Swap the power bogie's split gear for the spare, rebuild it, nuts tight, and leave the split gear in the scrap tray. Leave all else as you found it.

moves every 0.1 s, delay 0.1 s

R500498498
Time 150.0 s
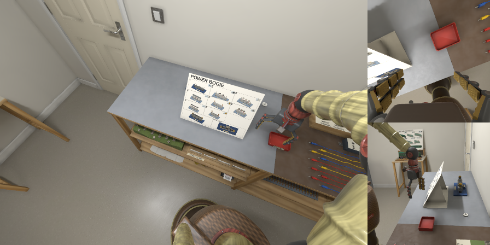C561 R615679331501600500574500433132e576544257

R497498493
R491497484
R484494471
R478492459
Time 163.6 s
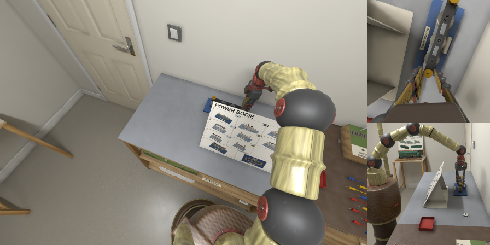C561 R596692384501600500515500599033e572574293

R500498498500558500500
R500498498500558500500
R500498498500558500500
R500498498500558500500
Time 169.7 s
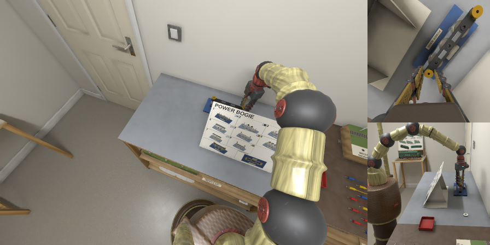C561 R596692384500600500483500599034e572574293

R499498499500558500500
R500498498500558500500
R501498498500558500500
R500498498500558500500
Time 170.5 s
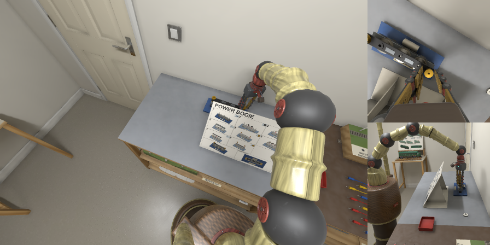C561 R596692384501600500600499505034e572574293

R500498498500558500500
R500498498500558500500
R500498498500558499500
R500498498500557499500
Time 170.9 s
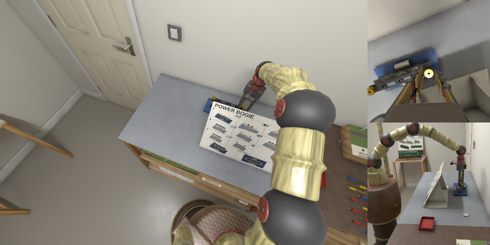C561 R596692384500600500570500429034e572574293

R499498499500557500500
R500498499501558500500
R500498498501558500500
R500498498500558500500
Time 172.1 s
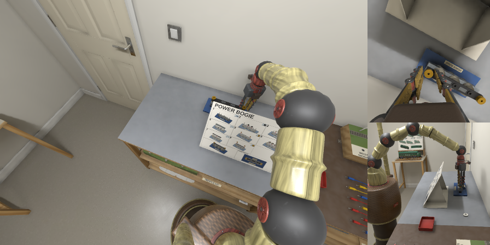C561 R596692384501600500401501485034e572574293

R500497498500444501500
R500497498501442500500
R500497498501442500500
R500497498500442500500
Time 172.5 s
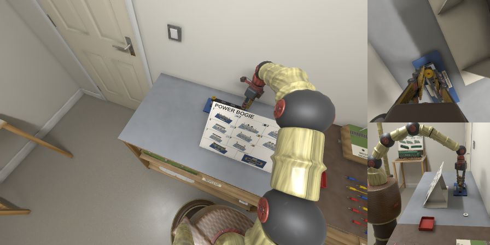C561 R596692384501600500435500424024e572574292

R500497499500442500500
R500497499500442500500
R500497499500442500500
R500497499500442500500
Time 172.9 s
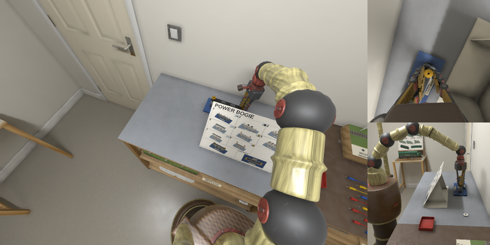C561 R596692384501600500514500401024e572574292

R500497499500442500500
R500497499500442500500
R500497499499442500500
R499497499499442500500
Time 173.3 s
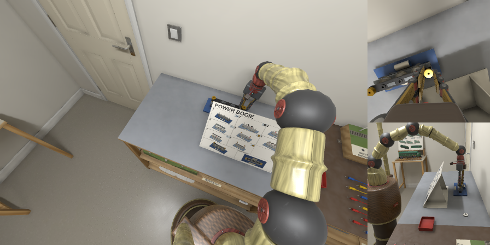C561 R596692384501600500583500444024e572574292

R499497499500442500500
R499497498500442500500
R499497498500442501500
R499497498500442501500
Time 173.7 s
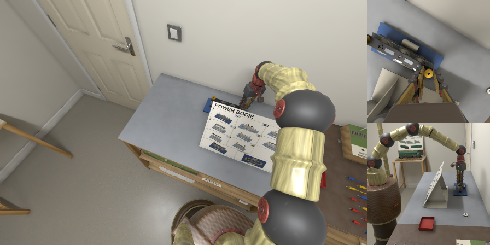C561 R596692384501600500597499525024e572574293

R499497498500442501500
R499497498500442500500
R499497498500442500500
R499497498500442501500
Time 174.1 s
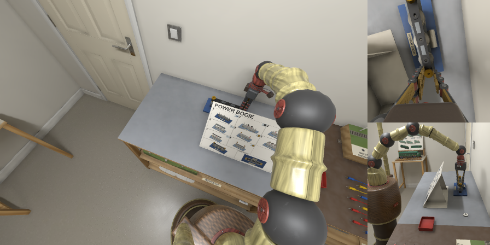C561 R596692384501600500546499589024e572574292

R499497498500442501500
R499497498500442500500
R499497498500442500500
R500497498500445500510
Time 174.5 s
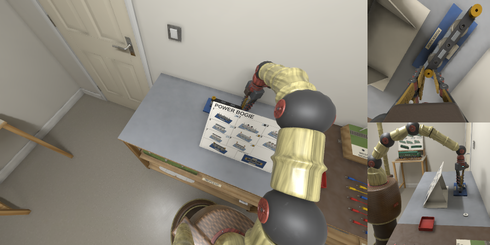C561 R596692384501600500475500597024e572574292

R500497498500464500509
R500497498500484500500
hold
hold
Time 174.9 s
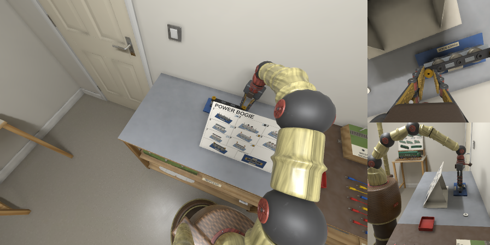C561 R596692384501600500421501562024e572574292

hold
hold
hold
hold
hold
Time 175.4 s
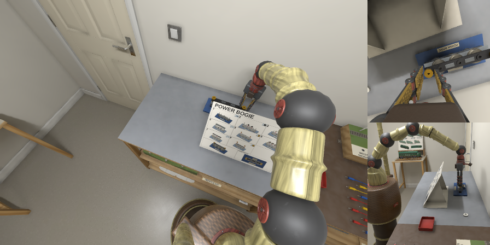C561 R596692384501600500421501561033e572574292

R500498498500523500500
R500499498500547500500
R500499498500557500500
R500499498500558500500
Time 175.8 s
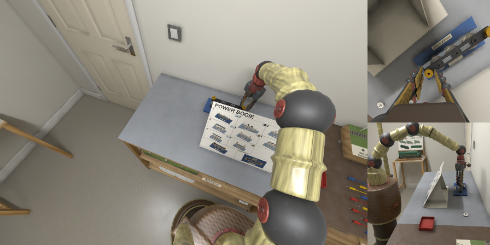C561 R596692384501600500454501589033e572574293

R500498498500558500500
R500498499500558500500
R500498499500558500500
R500498498500558499500
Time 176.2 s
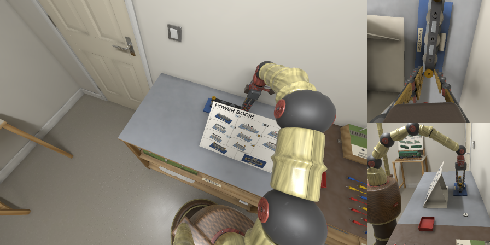C561 R596692384500600500535500594033e572574293

R500498498500558499500
R499498498500558500500
R500498499500558500500
R500498499500558500500
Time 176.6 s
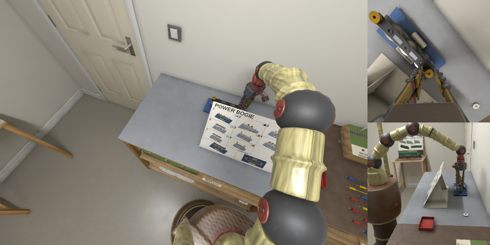C561 R596692384501600500593500536033e572574293

R500498498500558500500
R500498498500558500500
R500497498500558500500
R500497498500558500500
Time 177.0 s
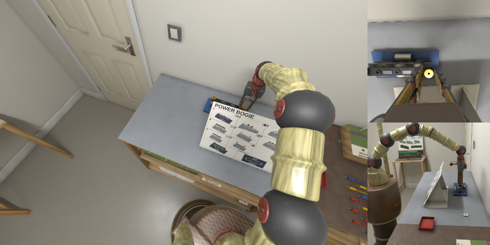C561 R596692384500600500589499454033e572574293

R500498498500558500500
R500499498500557499500
R500498499500557499500
R500498499500558500500
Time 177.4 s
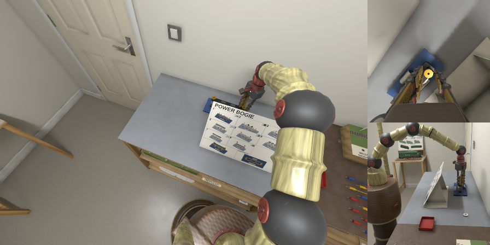C561 R596692384501600500535499406033e572574293

R500498498501558500500
R500498498500558500500
R500497498500558500500
R500497499500558500500
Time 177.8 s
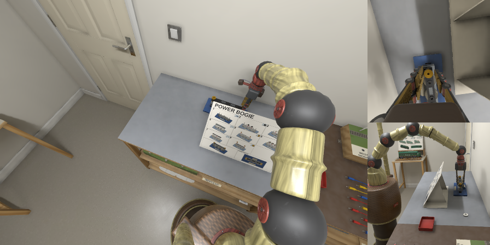C561 R596692384500600500445500417033e572574293

R500499498500558499500
R500498498500554499483
R499498498500536500500
R500498499501512500500
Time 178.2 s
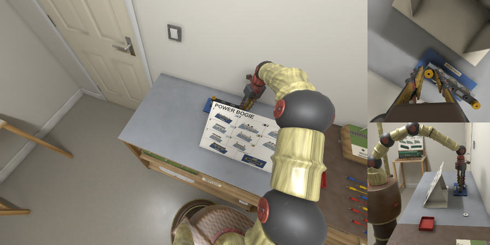C561 R596692384501600499404501474033e572575293

R500498499501481500500
R500498498500456500500
R500497498500444500500
R500498499500442500500
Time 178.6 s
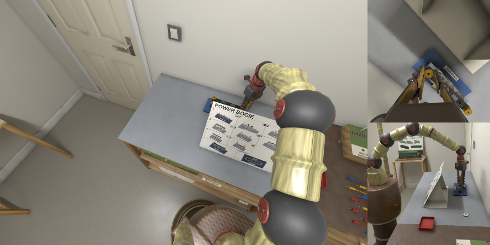C561 R596692384501600500415501448025e572574292

R500498499500442500500
R500497499500442501500
R500497499500442501500
R500497498500442501500
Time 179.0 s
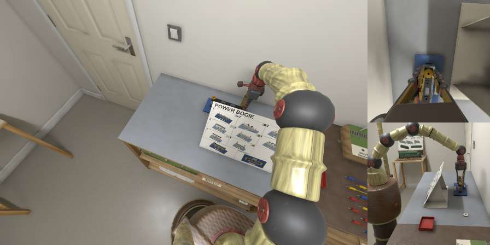C561 R596692384501600500482500402024e572574293

R499497498500442500500
R499497498500442500490
R499497498500442500500
R499497498500442501500
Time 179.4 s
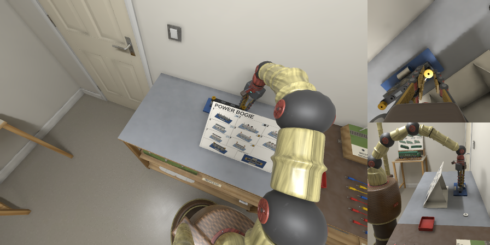C561 R596692384501600500562499421024e572574292

R499497498500442501500
R499497498500442500500
R499497498500442500500
R499497498500442501500
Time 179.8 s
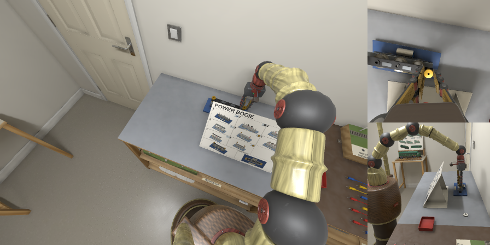C561 R596692384501600500600499494024e572574292

R499497498500442501500
R499497498500442500500
R499497498500442500500
R499497498499442500500
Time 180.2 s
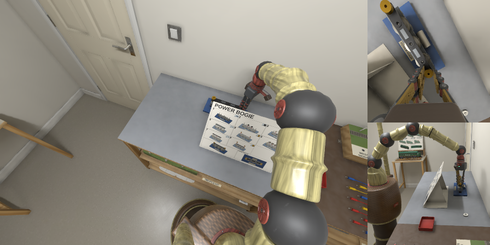C561 R596692384501600500578499562024e572574292

R499497498499442500500
R500497498500442500500
R500497498500442501500
R500497498500442501500
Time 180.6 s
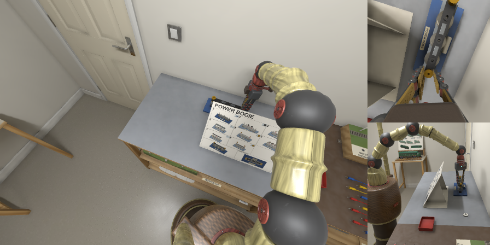C561 R596692384501600500495500600024e572574292

R500497498500442500500
R500497498500446500510
R500497498500464500500
R500497498500484500500
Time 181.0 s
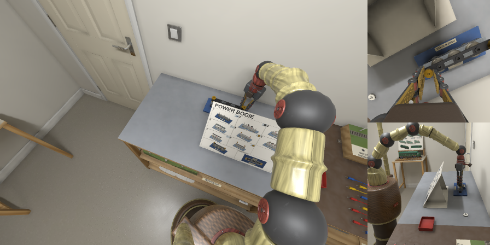C561 R596692384500600500426500567024e572574292

hold
R500497498500499500500
hold
hold
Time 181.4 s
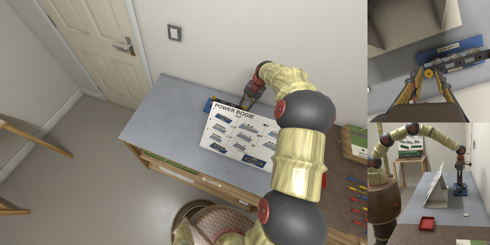C561 R596692384501600500421501561034e572574292

hold
hold
R500499498500524500500
R500499498500547500500
R500499498500557500500
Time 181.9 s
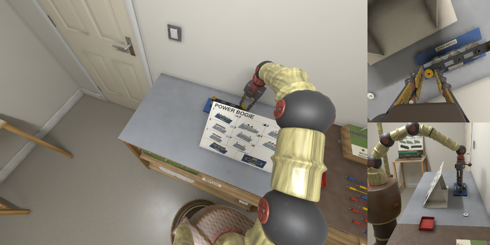C561 R596692384500600500436501577034e572574292

R500498499500558500500
R500498499500558499500
R500498499500558499500
R500498498500558500500
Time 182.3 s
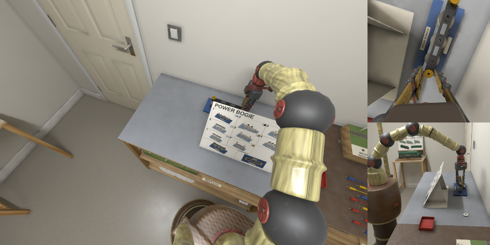C561 R596692384501600500515500599034e572575293

R500498498500558500500
R500498498500558500500
R500498498500558500500
R500498498500558500500
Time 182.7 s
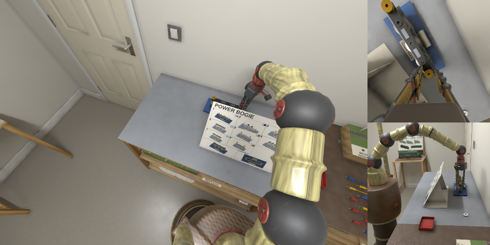C561 R596692384500600500577500563034e572575293

R500498498500558500500
R500498499500558499500
R500498499500558499500
R500498499500558500500
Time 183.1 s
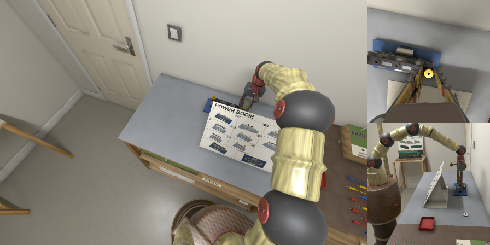C561 R596692384501600500597499474034e572575293

R500498498500558500500
R500498498500558500500
R500498498500558500500
R500498498501558500500
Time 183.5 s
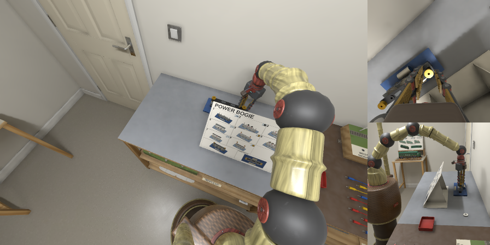C561 R596692384501600499554499416034e572575293

R500498498501557500500
R500498498500557500500
R500497499500558500500
R500498499500558500500
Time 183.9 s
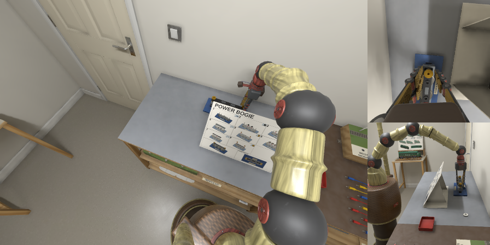C561 R596692384500600500464500407034e572574293

R499498498500558500500
R500498498500558499500
R500497498500554499482
R500498499500536500500
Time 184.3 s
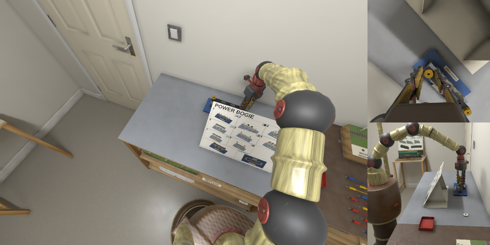C561 R596692384501600500410500456034e572574292

R500498499500512500500
R500498498500481500500
R500498498500456500500
R500498498500444500500
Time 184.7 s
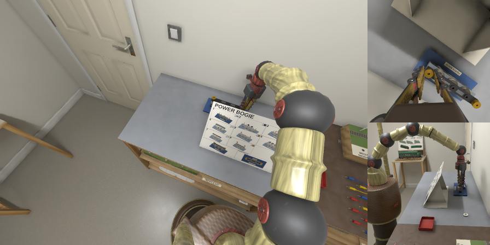C561 R596692384501600500406501466025e572575292

R500498498500442500500
R500498498500442501500
R500498498500442501500
R500498499500442501500
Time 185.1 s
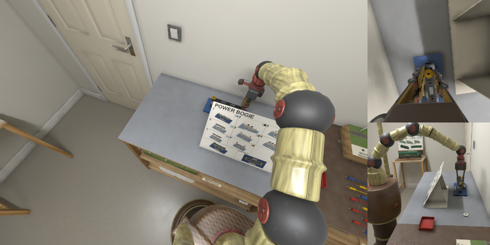C561 R596692384501600500453500412024e572575293

R500498499500442500500
R500498499500442500500
R500498499500442500500
R500498499500442501500
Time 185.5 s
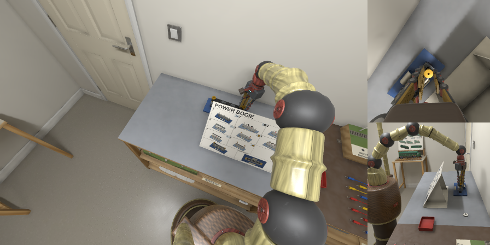C561 R596692384501600500544499410024e572575293

R500498499500442501500
R500498499500442500500
R499498498501442500500
R499498498501442501500
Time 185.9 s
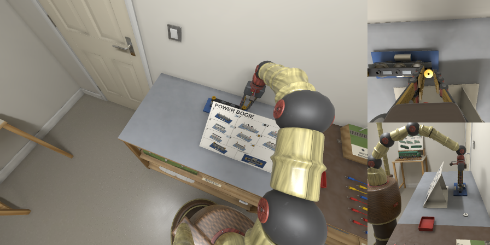C561 R596692384501600500593499463024e572575293

R499498498500442501500
R499498498500442500500
R499498498500442500500
R499498498500442500500
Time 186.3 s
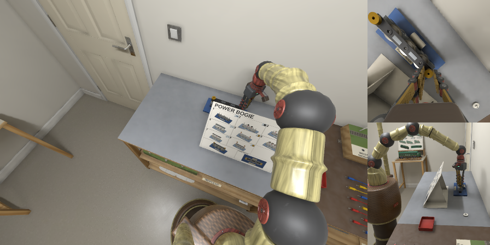C561 R596692384501600500590499544024e572574292

R499498498500442500500
R499498498500442501500
R499498498500442501500
R500498498500442500500
